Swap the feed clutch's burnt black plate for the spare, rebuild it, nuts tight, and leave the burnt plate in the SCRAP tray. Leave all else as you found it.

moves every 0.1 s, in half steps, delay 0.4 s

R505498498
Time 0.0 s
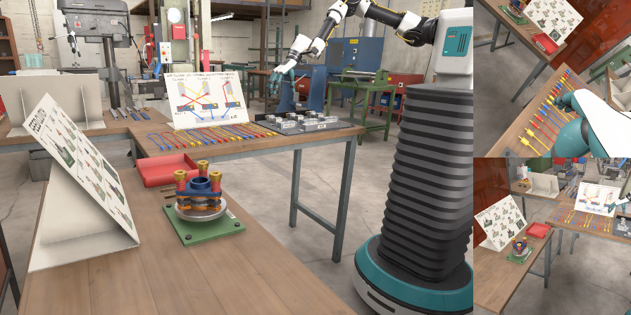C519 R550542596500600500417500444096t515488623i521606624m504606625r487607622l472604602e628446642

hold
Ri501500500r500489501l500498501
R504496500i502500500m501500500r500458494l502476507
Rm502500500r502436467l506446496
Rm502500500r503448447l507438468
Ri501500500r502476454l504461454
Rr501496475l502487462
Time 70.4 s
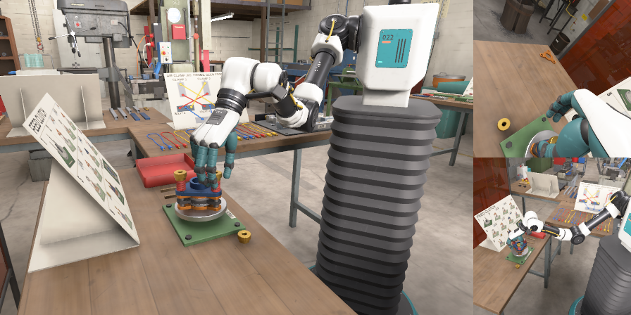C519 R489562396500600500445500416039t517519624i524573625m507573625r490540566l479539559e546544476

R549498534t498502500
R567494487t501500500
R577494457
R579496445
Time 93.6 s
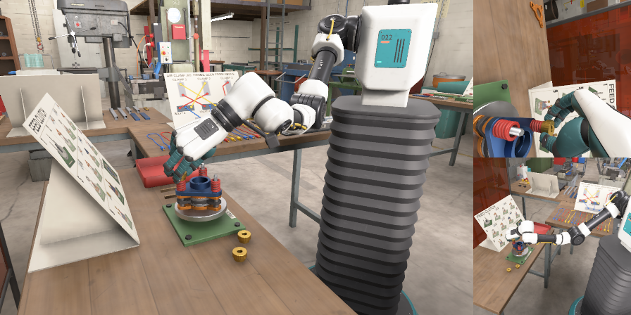C519 R470563403450579535443501418018t519531623i524564626m504563626r490543556l478542551e550542470

R503494499497482501500
R504492501497470501500
R503492503497476501500t497533485i497481492m501482490
hold
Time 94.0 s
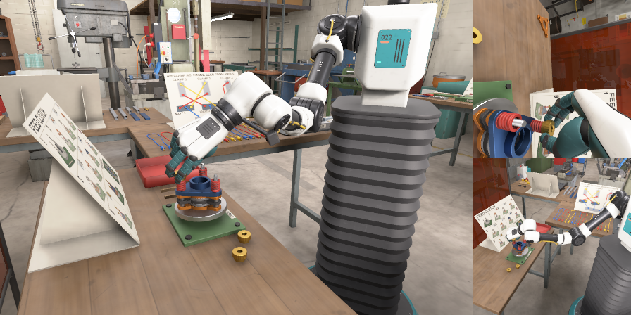C519 R470563403446579530452501412018t517531623i524564626m504563626r490543556l478542551e550544473

hold
Rt501535485i496484493m499482491
hold
hold
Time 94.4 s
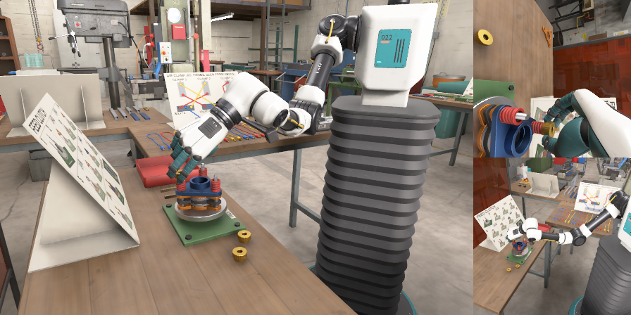C519 R470563403443579522464500407018t513529624i524561625m505563626r490543556l478542551e549547476

Rt501519494i498492497m500491496
Rt501500500i501500500m500499500
Rt500498500i501502500m500502500
Rt499496500i500503500m500504500
Rt499491500i499510500m500510500r500499502l500499501
Rt501491500i499511500r500496504l501497503
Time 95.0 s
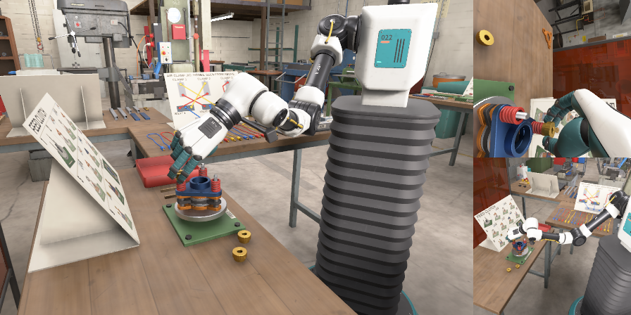C519 R470563403443579521465500406018t512529624i525561625m507564625r490543556l478542551e549547477

Rt502495500i498510500m500506500r500499505l500499504
Ri499504500r500499503l500499503
Rt502501500i499500500r500501505l500499506
Rt501501500
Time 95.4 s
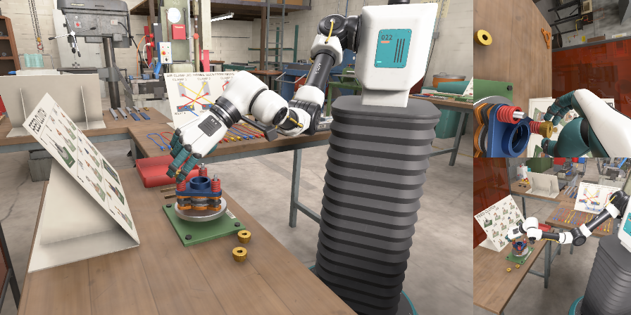C519 R470562403442579521465499406028t512524624i525566625m507568625r490543556l478542551e548547477

hold
Rr500500502
Rl501500501
hold
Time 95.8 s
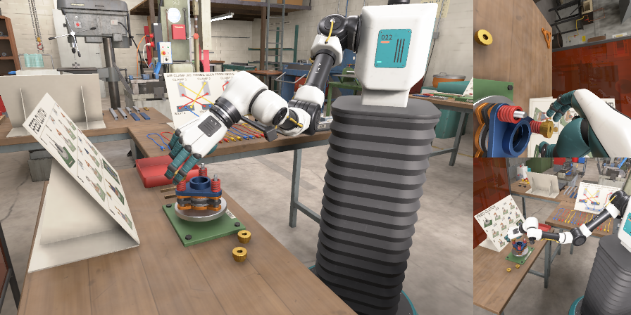C519 R470562403442579521465500406041t514519624i524575625m507574625r490541561l478540555e548547477

R502496501500504496500r500499501
R500494500495514485500
R497492501491524479500
R497494501488528476500
R499494502487526478500
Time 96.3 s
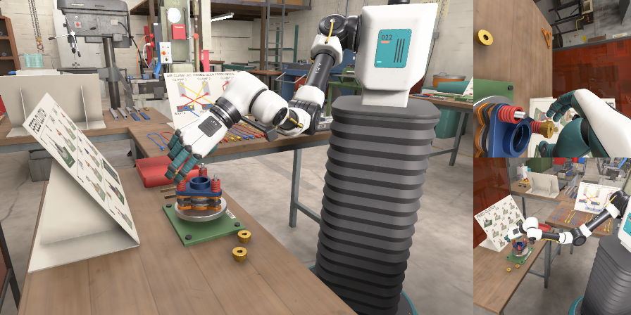C519 R470563403443579521465500406040t515519624i524574625m507574625r490541565l479539560e549547477

R499492502487526478500
R499494502484526479500
R497494503484526479500
R499496504483526478500
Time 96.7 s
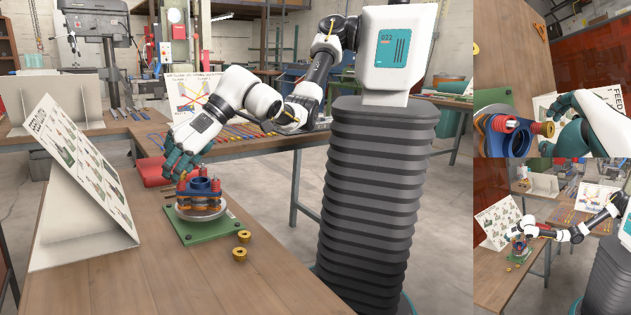C519 R470563403459588524450500413040t515519624i524574625m507574625r490540566l479539560e546543474

R499492504482526480500
R499494504481526482500
R499494504480528484500
R500496504479528483500
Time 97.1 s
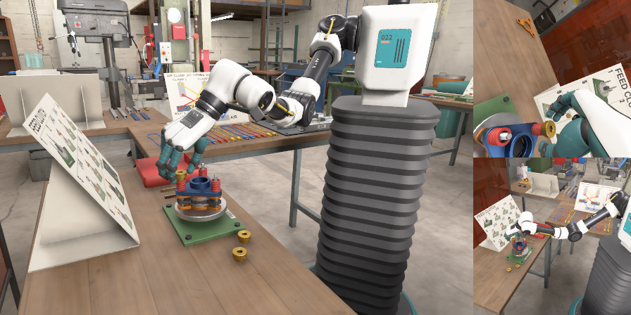C519 R469563403477595520435500424040t515519624i524574625m507574625r490540566l479539560e543540472

R500494504478526485500
R500494504483520489500
R501496503
hold
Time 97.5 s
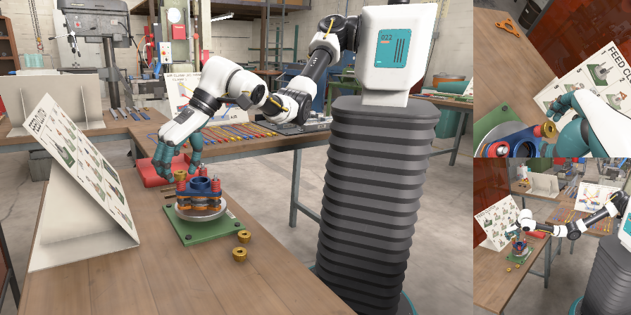C519 R469562403493599509422500438040t515519624i524574625m507574625r490540566l479539560e540538473

R502496501500500500500
hold
R502496484
R500496455
